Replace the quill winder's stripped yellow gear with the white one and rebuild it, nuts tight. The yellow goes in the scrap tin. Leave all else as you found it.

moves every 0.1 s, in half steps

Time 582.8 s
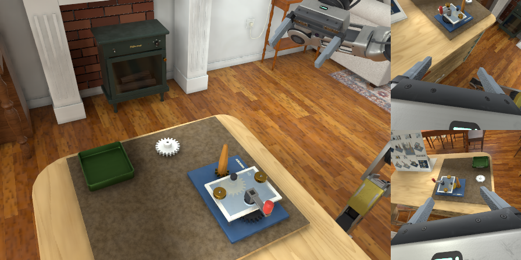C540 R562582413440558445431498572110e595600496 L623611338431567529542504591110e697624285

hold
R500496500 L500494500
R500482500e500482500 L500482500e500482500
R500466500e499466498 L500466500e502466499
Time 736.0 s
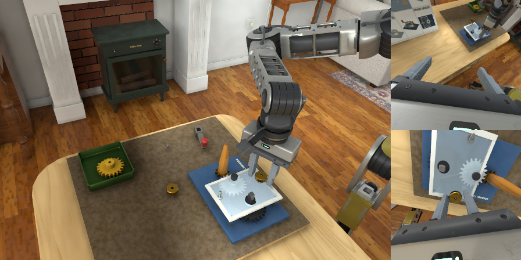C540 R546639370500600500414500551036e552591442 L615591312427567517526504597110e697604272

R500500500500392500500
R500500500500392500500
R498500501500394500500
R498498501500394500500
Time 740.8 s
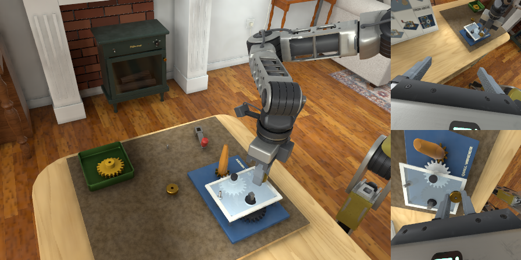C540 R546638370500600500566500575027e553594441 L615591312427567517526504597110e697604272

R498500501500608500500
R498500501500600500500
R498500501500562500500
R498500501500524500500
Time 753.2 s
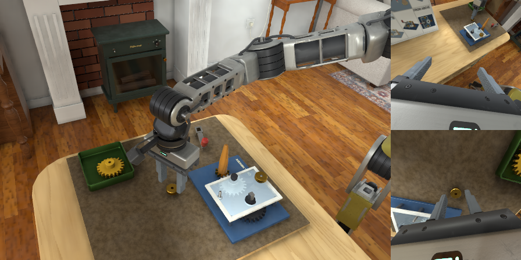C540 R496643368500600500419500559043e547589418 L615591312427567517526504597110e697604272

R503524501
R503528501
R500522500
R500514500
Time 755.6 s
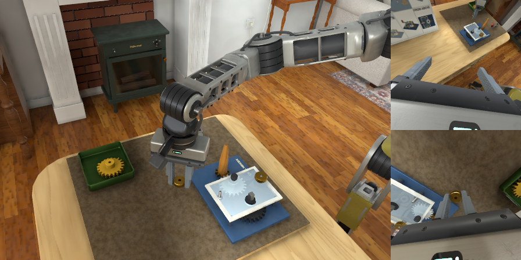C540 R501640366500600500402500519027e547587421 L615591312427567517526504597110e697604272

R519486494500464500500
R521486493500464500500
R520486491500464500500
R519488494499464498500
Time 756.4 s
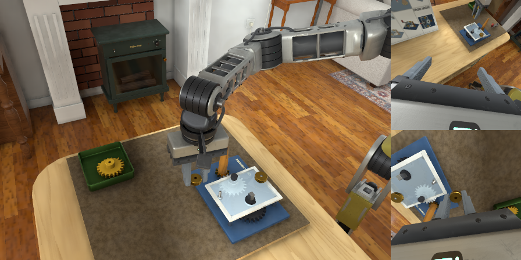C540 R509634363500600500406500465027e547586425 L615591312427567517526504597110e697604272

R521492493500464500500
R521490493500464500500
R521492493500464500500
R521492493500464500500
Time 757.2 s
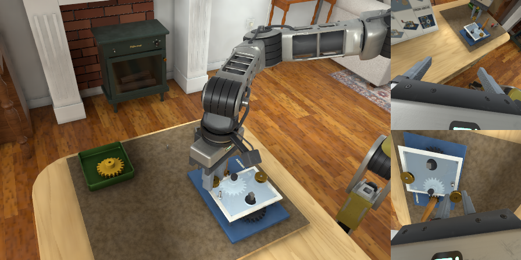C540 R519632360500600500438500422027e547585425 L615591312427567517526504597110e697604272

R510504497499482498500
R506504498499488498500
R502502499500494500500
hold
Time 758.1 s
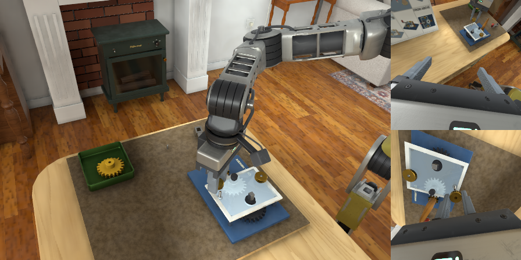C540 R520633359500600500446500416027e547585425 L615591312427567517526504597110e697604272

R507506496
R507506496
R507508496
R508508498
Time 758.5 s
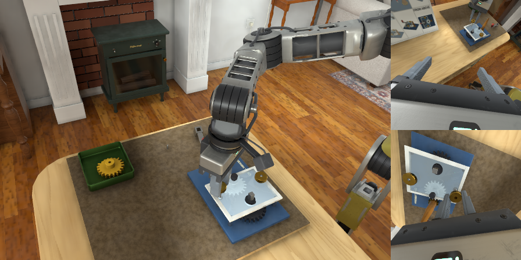C540 R522634358500600500446500416027e547586425 L615591312427567517526504597110e697604272

R506508498
R502508499
R499510498
R500510500
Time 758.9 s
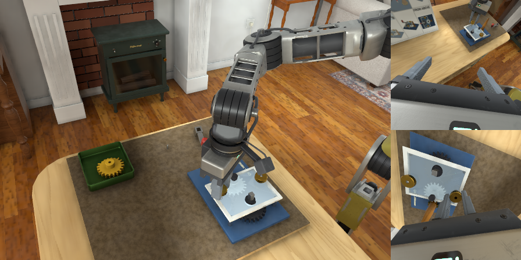C540 R522636358500600500446500416027e547587425 L615591312427567517526504597110e697604272

R500512500
R500512500
R500508500
R500504500
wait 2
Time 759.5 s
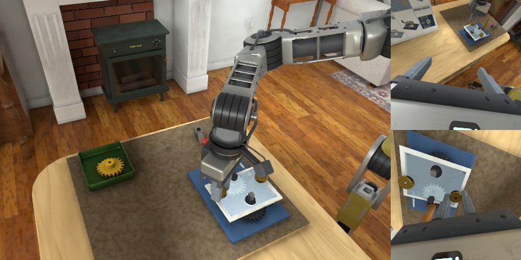C540 R522638358500600500446500416027e548587425 L615591312427567517526504597110e697604272

R500504500500524500500
R500504500500554500500
R500504500500580500500
R500504500500598500500
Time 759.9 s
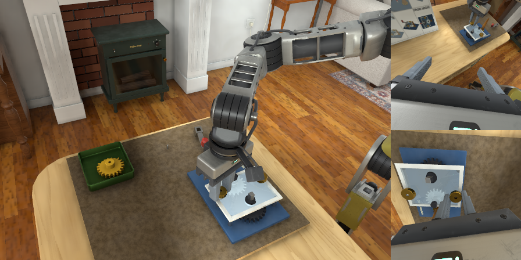C540 R522638358500600500421500439027e548588425 L615591312427567517526504597110e697604272

R500504500500606500500
R502504499500606500500
R502504499500606500500
R502504499500606500500
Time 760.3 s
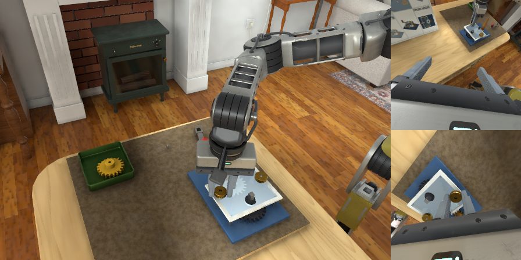C540 R522638358500600500401500512027e548590425 L615591312427567517526504597110e697604272

R502504499500608500500
R502504499500608500500
R502504499500606500500
R502504499500606500500
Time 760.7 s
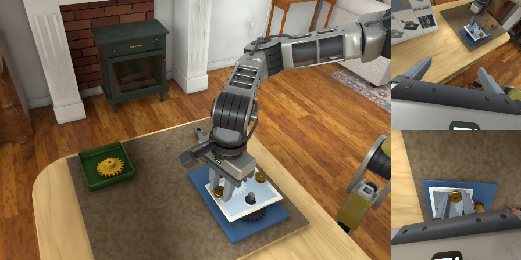C540 R522638358500600500431500573027e549591425 L615591312427567517526504597110e697604272

R501504497500606500500
R499504498500608500500
R499504498500608500500
R499504498500606500500
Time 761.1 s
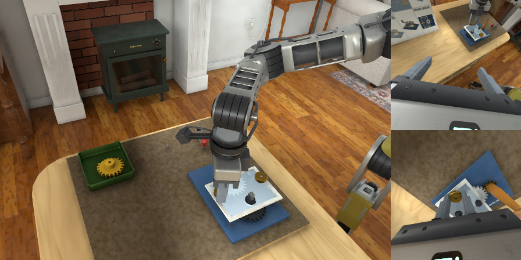C540 R522638358500600500513500599027e549594424 L615591312427567517526504597110e697604272

R499504498498606501500
R499504498498608501500
R499504498500608500500
R499504498500606500500
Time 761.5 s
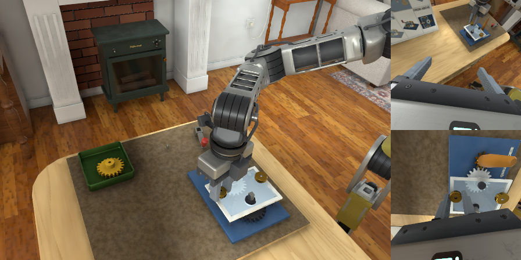C540 R522638358500600500579500561027e550596423 L615591312427567517526504597110e697604272

R499504498498606501500
R499504498500600500500
R499504498500564500500
hold
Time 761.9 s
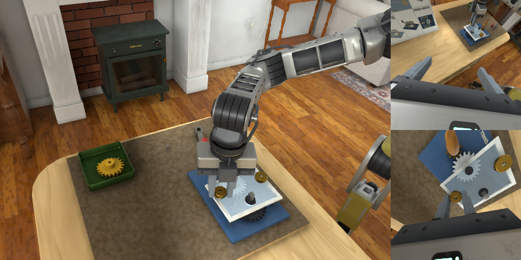C540 R522638358500600500600500500027e551598422 L615591312427567517526504597110e697604272

hold
hold
R500500500
hold
hold
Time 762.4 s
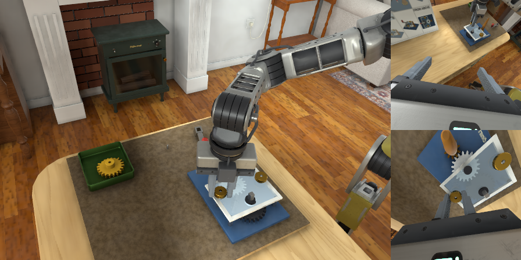C540 R522638358500600500600500499027e551598422 L615591312427567517526504597110e697604272

hold
R499502498500486500510
R499504498500466500509
R500504500500434500500
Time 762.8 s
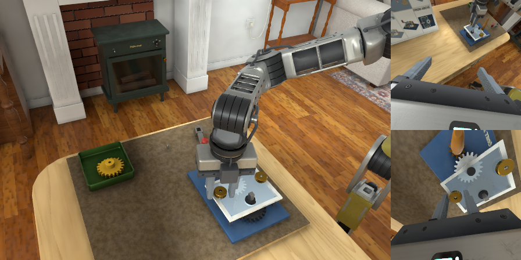C540 R522639358500600500599500517036e551598422 L615591312427567517526504597110e697604272

R500500500500408500500
R500498500500398500500
R500500500500396500500
R500500500500394500500
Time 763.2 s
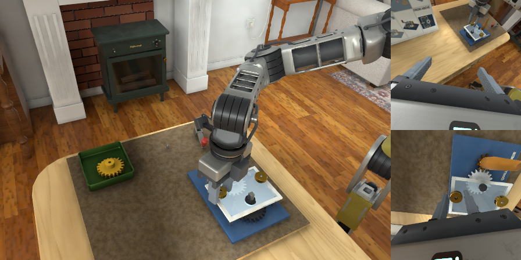C540 R522638358500600500560500580036e550595423 L615591312427567517526504597110e697604272

R500500500500394500500
R500500500500394500500
R500500500500394500500
R500500500500394500500
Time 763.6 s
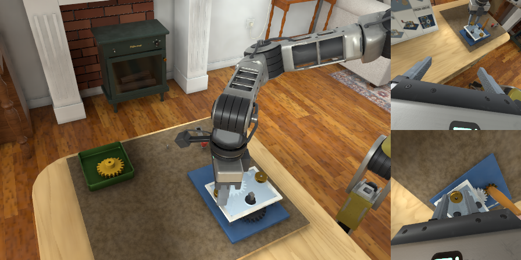C540 R522638358500600500495500600036e549593424 L615591312427567517526504597110e697604272

R500500500500394500500
R500498500500394500500
R500500500500394500500
R500500500500394500500
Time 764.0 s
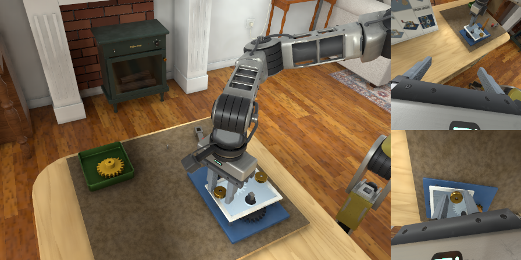C540 R522638358500600500419500559036e548591424 L615591312427567517526504597110e697604272

R500500500500394500500
R500500500500394500500
R500500500500394500500
R500498500500394500500
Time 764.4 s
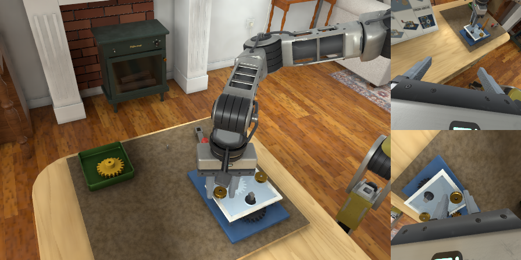C540 R522638358500600500401500484036e548589425 L615591312427567517526504597110e697604272

R500498500500394500500
R500500500500394500500
R500500500500394500500
R500500500500394500500
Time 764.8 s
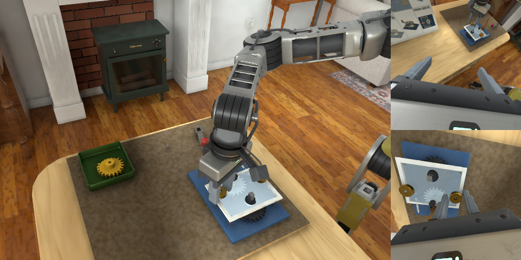C540 R522638358500600500442500419036e547587425 L615591312427567517526504597110e697604272

R500500500500394500500
R500500500500394500500
R500500500500394500500
R500500500500394500500
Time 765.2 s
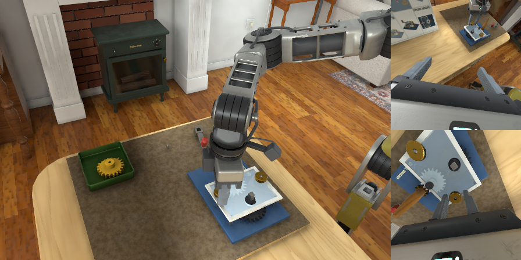C540 R522638358500600500517500401036e547586425 L615591312427567517526504597110e697604272

R498500501500394500500
R498500501500394500500
R500500500500400500500
R500500500500436500500
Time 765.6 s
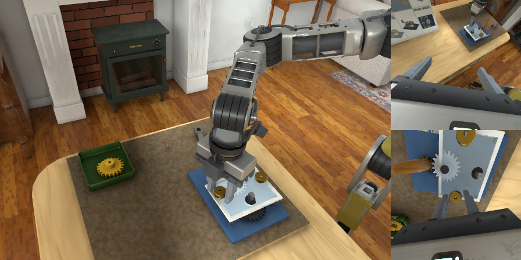C540 R522638358500600500578500438036e547585426 L615591312427567517526504597110e697604272

hold
R500500500
hold
R500500500500502500464
R500500500500516500500
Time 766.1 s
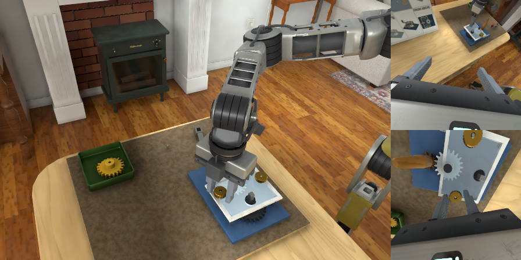C540 R522638358500600500581500441027e547585426 L615591312427567517526504597110e697604272

R502500499500534500500
R502500499500564500500
R500500500500592500500
R500500500500604500500
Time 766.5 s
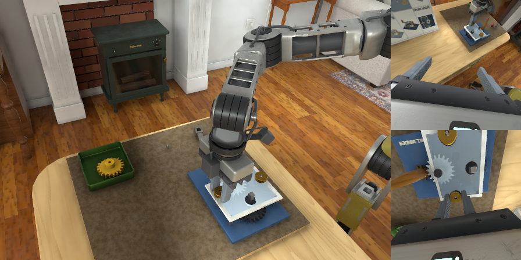C540 R522638358500600500547500412027e547585426 L615591312427567517526504597110e697604272

R502500499500606500500
R502500499500606500500
R502500499500606500500
R502500499500606500500
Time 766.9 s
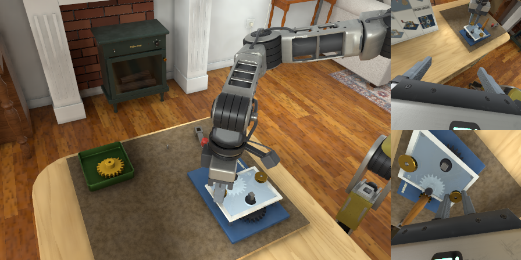C540 R522638358500600500470500405027e547587426 L615591312427567517526504597110e697604272

R502500499499606498500
R502500499499606498500
R502500499500606500500
R502500499500606500500
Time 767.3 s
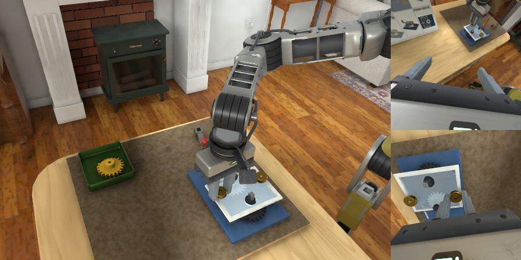C540 R522638358500600500416500446027e548588425 L615591312427567517526504597110e697604272

R502500499499606498500
R502500499500606500500
R502500499500606500500
R502500499499606498500
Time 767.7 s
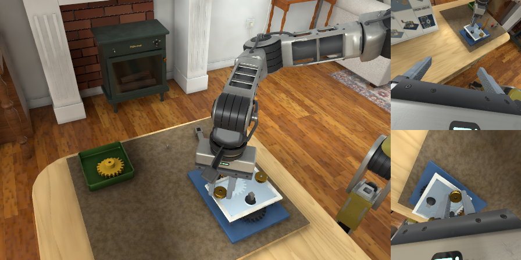C540 R522638358500600500405500531027e548590425 L615591312427567517526504597110e697604272

R501500497500606500500
R501500497500606500500
R501500497499606498500
R501500497500606500500
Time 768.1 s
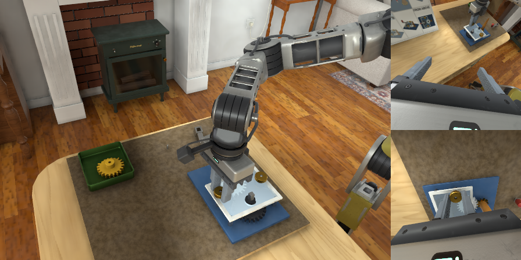C540 R523638358500600500455500589027e549592424 L615591312427567517526504597110e697604272

R501500497498606501500
R499500498498606501500
R499500498500606500500
R499500498500606500500
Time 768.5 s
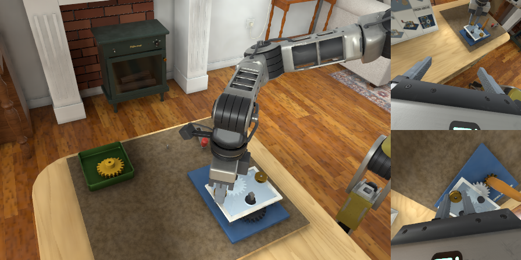C540 R523638358500600500531500595027e549594424 L615591312427567517526504597110e697604272

R500500500498606501500
R500500500498606501500
R500500500500608500500
R500500500499608498500
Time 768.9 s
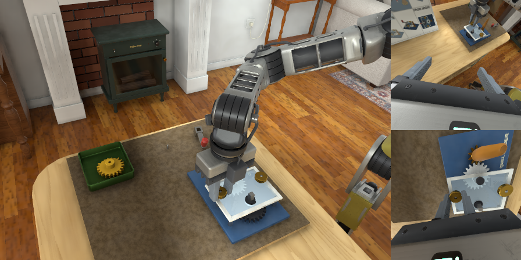C540 R522638358500600500590500544027e550596423 L615591312427567517526504597110e697604272

R500500500500598500500
R500500500500562500500
hold
R500500500500504500500
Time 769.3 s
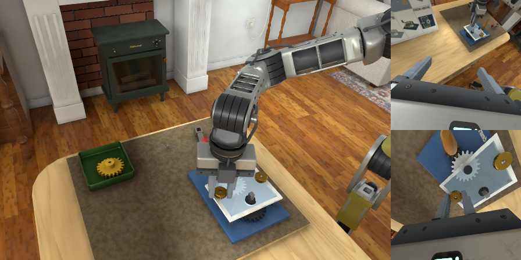C540 R522638358500600500600500499027e551598422 L615591312427567517526504597110e697604272

hold
R500500500500498500510
R502500499500484500500
R500500500500466500500
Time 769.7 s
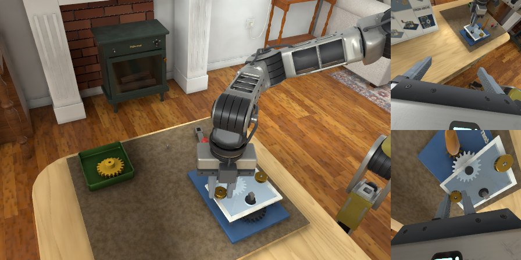C540 R522638358500600500600500506027e551597422 L615591312427567517526504597110e697604272

R500500500500436500500
R500500500500408500500
R500500500500396500500
R500500500500394500500
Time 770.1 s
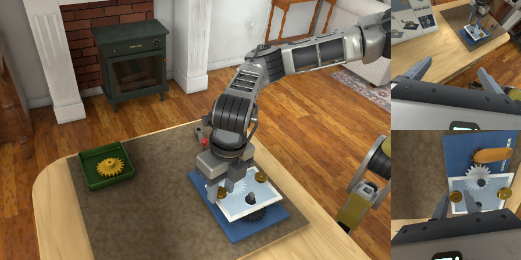C540 R522638358500600500580500559037e550595423 L615591312427567517526504597110e697604272

R500500500500394500500
R500500500500394500500
R500500500500394500500
R500500500500394500500
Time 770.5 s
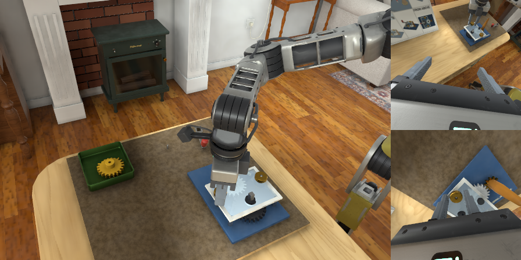C540 R522639358500600500505500600037e549593424 L615591312427567517526504597110e697604272

R500500500500394500500
R500500500500394500500
R500500500500394500500
R500498500500394500500
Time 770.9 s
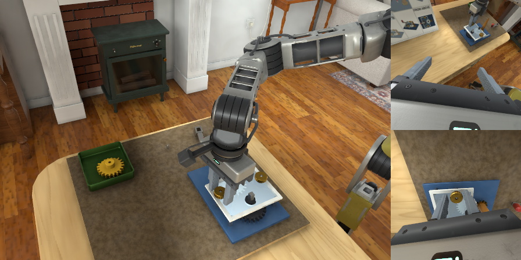C540 R522638358500600500432500574037e548591424 L615591312427567517526504597110e697604272

R500498500500394500500
R500500500500394500500
R500500500500394500500
R500500500500392500500
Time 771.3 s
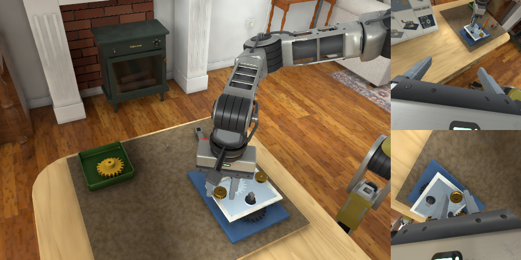C540 R522638358500600500400500503037e548589425 L615591312427567517526504597110e697604272

R500500500500392500500
R500500500500394500500
R500498500500394500500
R500500500500394500500
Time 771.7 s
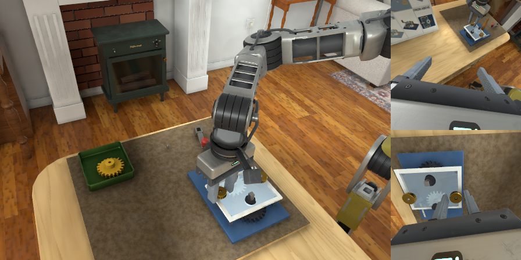C540 R522638358500600500428500431037e547587425 L615591312427567517526504597110e697604272

R500500500500394500500
R500500500500394500500
R500500500500394500500
R500500500500394500500
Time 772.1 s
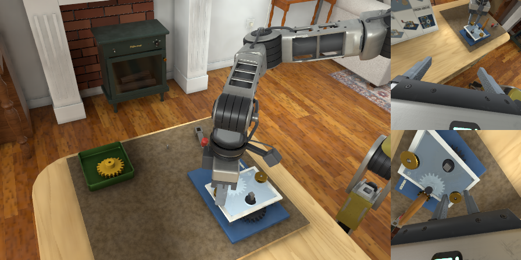C540 R523638358500600500498500400037e547586426 L615591312427567517526504597110e697604272

R500500500500394500500
R500500500502394499500
R500498500500394500500
R500498500500400500500
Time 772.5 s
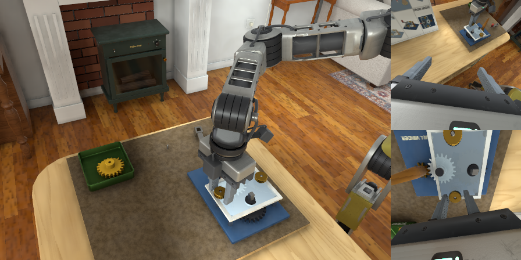C540 R523638358500600500562500422037e547585425 L615591312427567517526504597110e697604272

R500500500500438500500
R500502500500478500500
hold
hold
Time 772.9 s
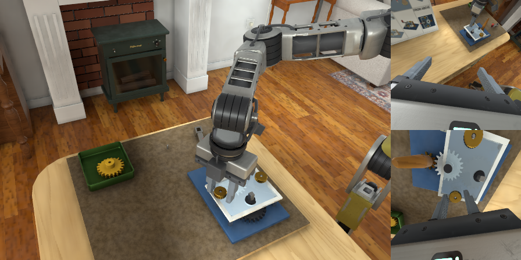C540 R522638358500600500581500442037e547584426 L615591312427567517526504597110e697604272

R500500500500516500463
R500500500500536500500
R500500500500566500500
R500500500500590500500
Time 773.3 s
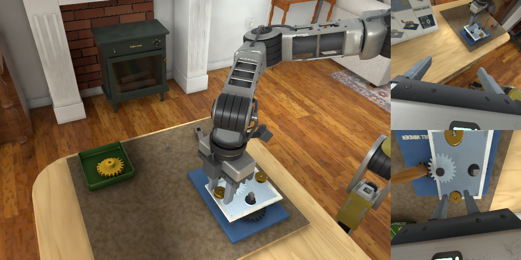C540 R522638358500600500563500422037e547585426 L615591312427567517526504597110e697604272

R499500498500602500500
R499500498500606500500
R499500498500606500500
R499500498500606500500
